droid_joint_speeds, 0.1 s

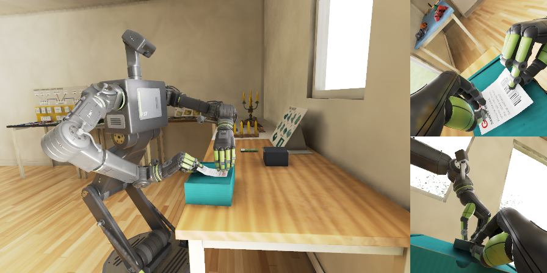R joints 56 56 -119 116 -82 -76 148, 426 -140 100, 78 50 -36, 44 -3 90, 0, tips 16 39 124, 18 50 125, 6 45 64, -10 42 57, -22 41 52. L joints 72 9 -77 76 78 -58 -13, 499 -115 101, 0 0 -100, -25 97 0, 5, tips 15 -37 124, 21 -57 125, 4 -57 126, -13 -58 122, -27 -59 109. Torso joints 398. Base. Camera 785 -818 360, -43 88 -18, 90 43 -4

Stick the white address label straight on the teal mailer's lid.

[0.00, 0.00, 0.00, 0.00, 0.00, 0.00, 0.01, 1.00, 0.000, 0.000, 0.000, 0.000, 0.000, 0.000, 0.000, 0.000, 0.000, 0.000, 0.000, 0.000, 0.000, 0.000, 0.000, -0.05, -0.01, -0.02, -0.04, -0.02, 0.05, -0.04, 0.94, 0.000, 0.000, 0.000, 0.000, 0.000, 0.000, 0.000, 0.000, 0.000, 0.000, 0.000, 0.000, 0.000, 0.000, 0.000, 0.000, 0.000, 0.000, 0.00]
